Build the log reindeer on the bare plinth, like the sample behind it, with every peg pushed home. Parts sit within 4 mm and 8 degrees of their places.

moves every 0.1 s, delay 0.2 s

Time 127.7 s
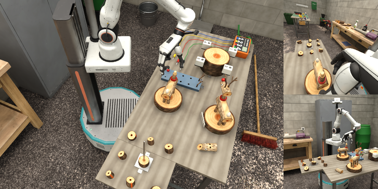C553 R544740478518591464410501457117t524494677i528644678m508622677r486557593l469555584e475627526

Rt499496499
hold
Ri501501500
R499499495501499500500t500504501i501493501m500495500
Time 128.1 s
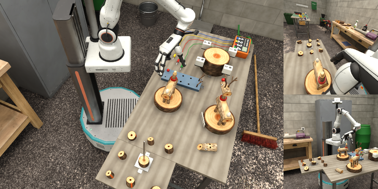C553 R544740478518591464410501457136t522484675i533649677m509648678r486557593l469555584e475627526

R497497483501496501500t500510501i500486501m500490500
R495497470501492501500t500514501m500488500
R496498459502489501500t499513500i500495498m500488500
R500500453502488501500t499512500i500494499m500488500
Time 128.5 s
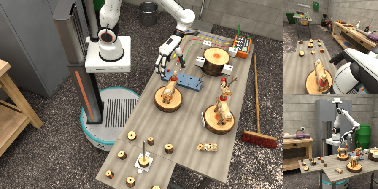C553 R543740471519592466413500451121t522495677i533635679m509639678r486557593l469555584e472626525

R505503450502487502500t500513500i500489500m500488500
R510507452501487502500t500513500i500488500m500488500
R515511452501486502500t500511500i500488500m500488500
R519513454501487502500t500510500i500488500m500488500
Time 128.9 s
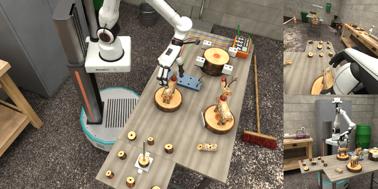C553 R545741451523594474424501435091t521512677i533624678m508623678r486557593l469555584e471627520

R521515453501487502500t500510500i500488500m500488500
R522516454500486501500t500509500i500490500m500495500
R522516454500486501500t500502500i500495500m500495500
R523515455501487501500t500502500i500497500
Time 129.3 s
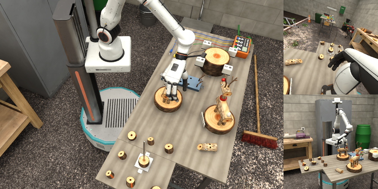C553 R553747434523595481436500423066t521523677i533610678m508609678r486557593l469555584e478629514

R524516456501487502500m500498500
R525517458500487502500t500499500
R526518460499487501500t500502500i500499500m500499500
R528519460499487501500t500501500i501500500m501500500
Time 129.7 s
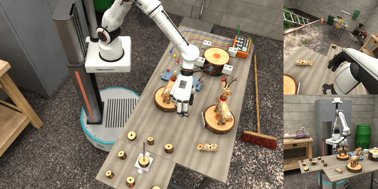C553 R564755412523597490455501411059t521525677i533606678m508606678r486557593l469555584e489638500

R530520461500487501500
R531521462500486501500i500501500
R531521463499486501500
R531521465499487501500
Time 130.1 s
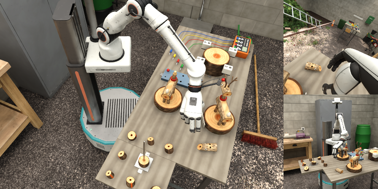C553 R577765395521598496474501403059t521526677i534606678m509606678r486557593l469555584e498651487

R530520467499488501500
R526519472499490501500
R518519480499492500500
R510518488499495499500
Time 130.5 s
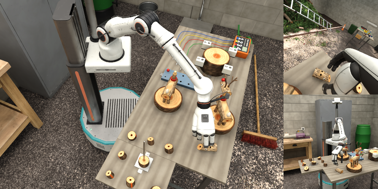C553 R589774381517599500492502400059t521526677i534606678m509606678r486557593l469555584e506668477

R505517495
R502513500
R501506501
R500501501499500500500
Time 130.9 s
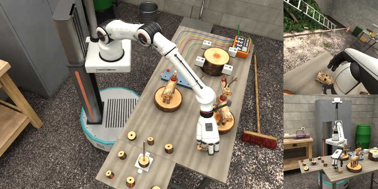C553 R592781377517598501497501400059t521526677i534606678m509606678r486557593l469555584e508675473

hold
hold
hold
hold
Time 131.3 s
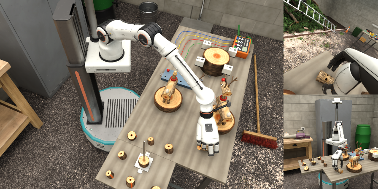C553 R592782377517598500497501400059t521526677i534606678m509606678r486557593l469555584e508675473

R499498502
hold
R499498502
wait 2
R498505500
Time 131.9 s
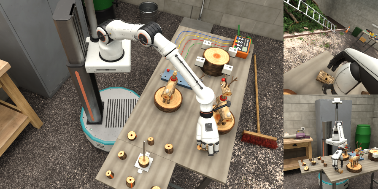C553 R592782377517598500497501400059t521526677i534606678m509606678r486557593l469555584e508675474

R498512499
R498515499
R499512500
R498510501
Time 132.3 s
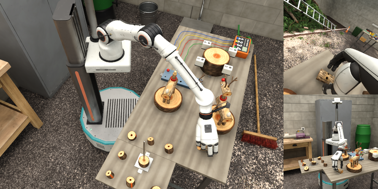C553 R592786377517599500497501400059t521526677i534606678m509606678r486557593l469555584e509678473

R499509501
hold
R499501501
R499499501499500500500
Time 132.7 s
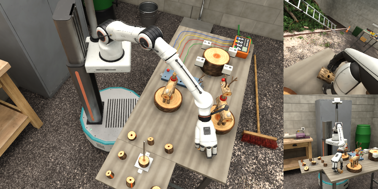C553 R592790377517598500497501400059t521526677i534606678m509606678r486557593l469555584e509680472

hold
Rm499500500
Rt500503500i500497500m499498500
Rt500505500i500495500m500495500
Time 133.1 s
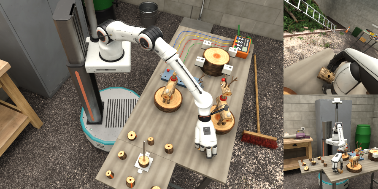C553 R592790377517599499497500400059t521526677i534606678m509606678r486557593l469555584e509680472

Rt500505500i500495500
Rt500504500i500495500m500495500
Rt500504500i500495500m500495500
Rt500504500i500495500m500495500
Rt500504500i500495500m500495500
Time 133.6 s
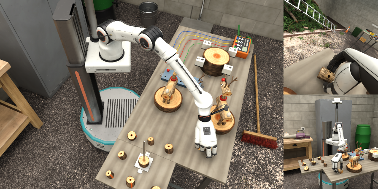C553 R592791377517599499497500400047t522532677i534600678m509600678r486557593l469555584e509680472

Rt500505500i500495500m500495500
Rt500499500i500500499m500496500
Rt500505499i500497499m500499499
Rt501515497i499493499m500495498r500501497l501500498
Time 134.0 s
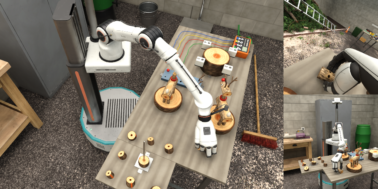C553 R592790377517599499497500400039t521534677i534595678m509594678r486557593l469555584e509680472

Rt502525494i499489498m499491497r500500496l501501496
R499497501t502526493i498488497m499489496r500500496
R499488501t502526493i498486496m499488496r500500496l501501496
R498477503500502500500r500500496l501501497
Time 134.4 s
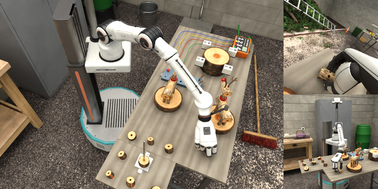C553 R592790377517598499497500400036t521537677i534594678m509594678r486557590l470556581e509680472

R495469510500506500500r500501496l501501497
R492466520500512500500t503526493r499501496l500501497
R488463530500519500500
R485460537500524501500r499501496l500501497
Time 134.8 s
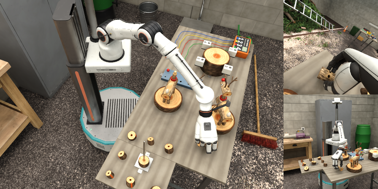C553 R590779381518598497487500401036t521537677i533594678m508593678r486558585l470558577e508671476

R483459540500525501500
R482461541501525502500l500501497
R482463542501526502500r500502498
R482465544501526502500
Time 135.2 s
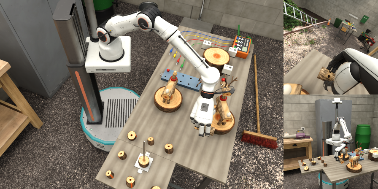C553 R584763397516598491453499412036t521537677i534594678m508593678r486559581l469559573e507658488

R481468546501526502500
R480470548501526501500
R480471548501526501500
R480471548501527502500
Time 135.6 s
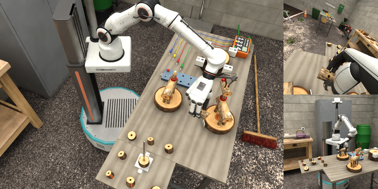C553 R576749416512598485423500436036t521537677i533594678m508593678r486560580l469559572e505652497

R480472548502527502500
R480472548502526501500
R479473548501526501500
R479475549501526502500
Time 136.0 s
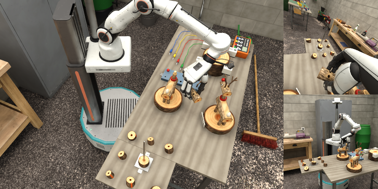C553 R568738433506598482406500466036t521537677i533594678m508593678r486560580l469559572e504648502

R479479550502527502500
R479483550502527501500
R479487550501526501500
R478491549501525501500
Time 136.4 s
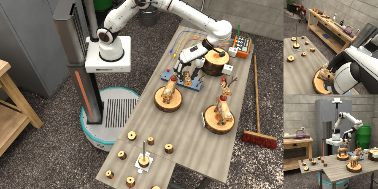C553 R559728457498598482400500509036t521537677i533594678m508593678r486560580l469559572e500643508

R481498542502520501500
R486503530502515501500
R492509517502509501500
R496513507502504501500
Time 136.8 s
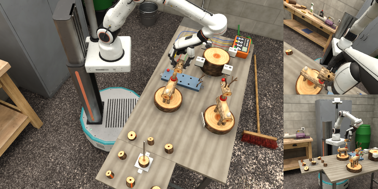C553 R551727475493598483408500538036t521537677i534594678m508593678r486560580l469559572e495638511

R498510502
hold
hold
hold
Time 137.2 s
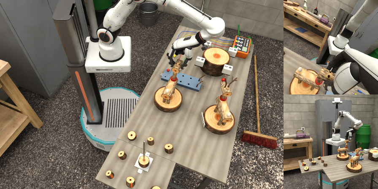C553 R550731476491598485409498541036t521537677i533594678m508593678r486560580l469559572e496639511

hold
hold
R498499499
hold
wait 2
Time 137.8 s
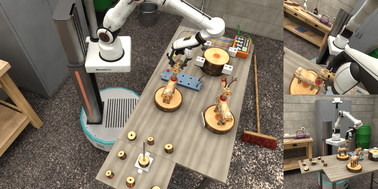C553 R550730476491598485409498541036t521537677i534594678m508593678r486560580l469559572e496639511

R499500501
R499502501499500499500
R499504502
R498504502499500499500
R498504502499500500500
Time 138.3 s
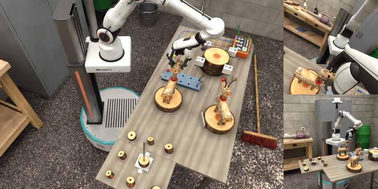C553 R550732476492598484409499541036t521537677i533594678m508593678r486560580l469559572e495639511

R499504502
R499505501
R499504500
R498504500
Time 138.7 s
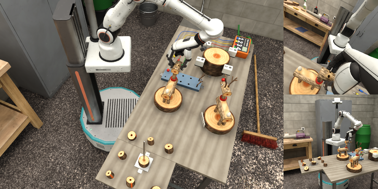C553 R550734477492598483409500541036t521537677i533594678m508593678r486560580l469559572e496639511

R498504500
R497504501500500499500
R497504501
R497503501
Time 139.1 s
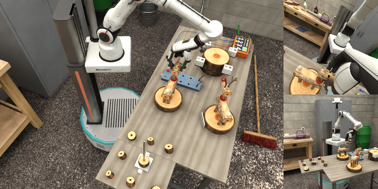C553 R550736477492598483409500541036t521537677i533594678m508593678r486560580l469559572e496639511

R498504501
R498504501
R498502501
R498500501
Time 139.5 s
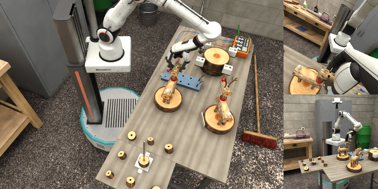C553 R549739477492598483409500541036t521537677i534594678m508593678r486560580l469559572e496639511

hold
hold
Rt503523494i498488497m500489496r500501499
Rt501511498i499494499m500495499r500501500
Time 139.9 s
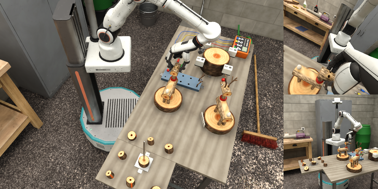C553 R549739478493598483409500541036t521537677i533594678m508593678r486560580l469559572e496639511

Rt500499500i500501500m500501500r500499500
Rr500499500
Rt500499500i500502500m500502500
Rt500499500i500502500m500502500
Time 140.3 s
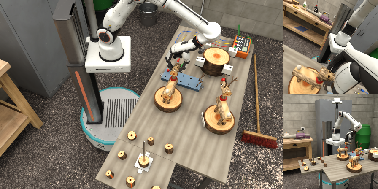C553 R549739478493598483409500541039t521534677i533596678m509595678r486560580l469559572e496639511

Rt500497500i500504500m500504500
Rt500491500i500509500m500510500r500499506l501498505
Rt500493500r500499505l500498505
Rr500498509l501497508
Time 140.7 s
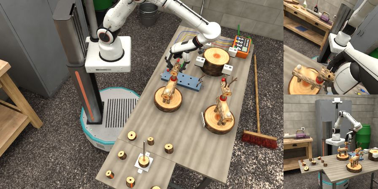C553 R549739478493598483409500541049t521531677i533601678m509600678r486559581l469559573e496639511

Rl500499505
Rr500499506l500500504
Rl501500502
Rr500500503l501500502
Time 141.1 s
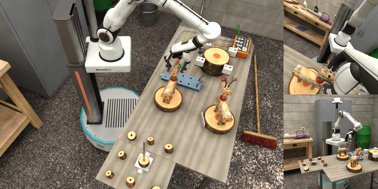C553 R549739478493598483409500541058t521526677i533606678m509606678r486557590l469556581e496639511

R499498500l501500502
R499491500l500499502
R499481500
R499477500
R499478500
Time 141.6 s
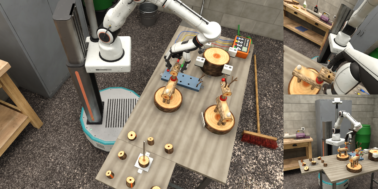C553 R549737478492598483409500541058t521526677i533606678m509606678r486557593l470556584e496639511

R499486500
hold
R499499500
hold
